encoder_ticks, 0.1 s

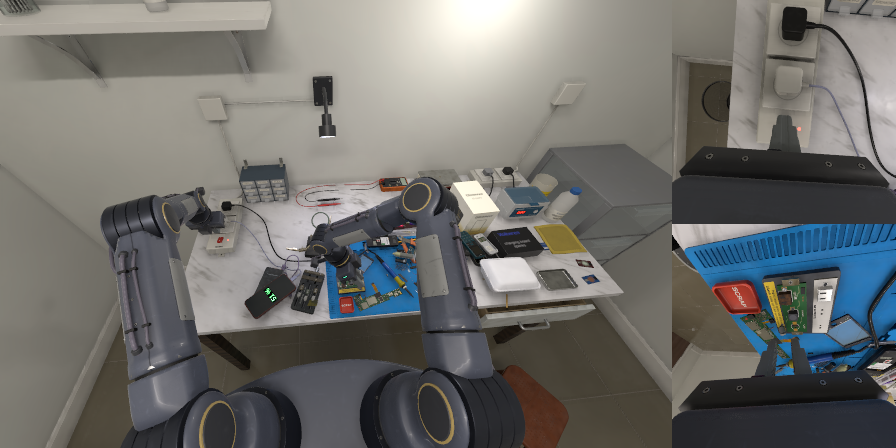R joints -1 74 23 87 -67 79 -20, 437 -128 58, -20 -49 -85, 98 -10 -17, 20. L joints 9 65 -19 57 3 34 -20, 683 374 88, 34 4 -94, 0 -100 -4, 0. Torso joints 568. Base. Head -6 50. Camera 51 -7 827, 64 -7 -77, -10 -99 0
2039,2886,2314,3039,1286,2950,1817,20,2155,2790,1831,2691,2081,2432,1824,0,568,0,0,2048,1980,2617

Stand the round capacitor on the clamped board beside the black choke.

2092,2863,2335,3035,1340,2905,1862,20,2155,2790,1831,2691,2081,2432,1824,0,568,0,0,2048,1979,2615
